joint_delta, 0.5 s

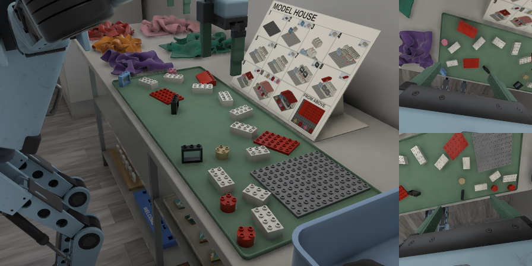R joints 30 108 13 113 113 -97 26, 372 -458 249, 0 0 -100, 1 -100 0, 110. L joints 144 8 -94 83 116 -93 74, 471 -18 267, 0 0 -100, 0 -100 0, 110. Torso joints 404. Base. Camera 21 -1085 490, 38 78 -50, 90 -44 0

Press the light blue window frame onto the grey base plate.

R587453413507492500424500 L501500500500500500500500 B500500500
